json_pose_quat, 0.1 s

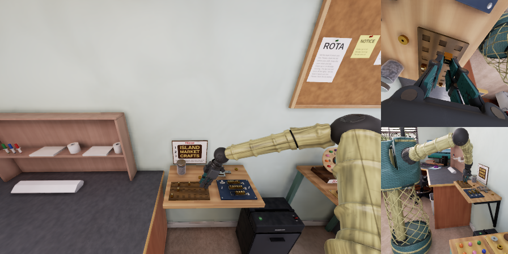R 669 -258 86, 10 37 -93, -97 25 0, 17. Base. Camera 140 -25 728, 88 -24 -41, -26 -96 0
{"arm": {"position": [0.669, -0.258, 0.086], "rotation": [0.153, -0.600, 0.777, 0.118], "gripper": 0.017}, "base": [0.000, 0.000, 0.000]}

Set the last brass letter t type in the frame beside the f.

{"arm": {"position": [0.651, -0.305, 0.085], "rotation": [0.150, -0.600, 0.777, 0.117], "gripper": 0.009}}
